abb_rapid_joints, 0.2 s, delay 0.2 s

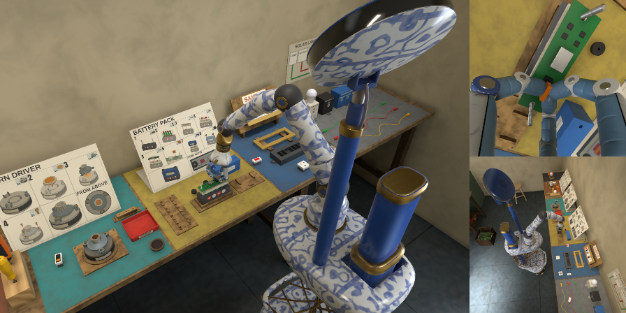R joints -11 34 9 103 12 42 9, 498 200 99, -2 23 -97, 100 1 -2, 2, tips 0 -10 131, 5 7 130, -6 5 130. Torso joints 531. Base. Camera -491 800 1138, 64 -45 -62, -57 -82 0
MoveAbsJ [-11.1,33.7,8.9,102.5,11.9,41.9,9.3], vmax, fine, tool0;
g_MoveTo 1.8;
Set_thumb [0.0,-10.4,131.5];
Set_index [5.3,6.6,130.1];
Set_middle [-5.7,5.2,130.4];
Set_torso [530.7];
Set_base [0.0,0.0,0.0];

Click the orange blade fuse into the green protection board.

MoveAbsJ [-11.0,34.5,8.9,102.5,12.0,41.2,9.1], vmax, fine, tool0;
g_MoveTo 2.8;
Set_thumb [0.0,4.5,121.5];
Set_index [-10.7,-6.5,113.2];
Set_middle [11.1,-5.7,113.5];
Set_base [0.0,0.1,0.0];
